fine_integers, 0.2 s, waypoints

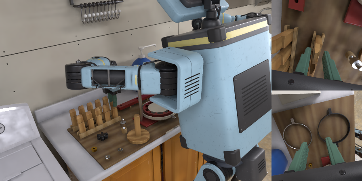R 397 -385 259, -1 1 -100, -100 -2 1, 38. L 482 213 123, 1 0 -100, -100 -1 -1, 26. Base. Camera -461 747 679, 73 -54 -42, -62 -78 -8
39746,-38543,25851,22414,-22010,-144,3840,48222,21264,12265,-22239,22124,-123,2600,0,0,0

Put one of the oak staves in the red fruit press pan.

39745,-38541,25854,22414,-22009,-145,3840,48220,21266,10765,-22241,22121,-147,2600,-16,-15,0
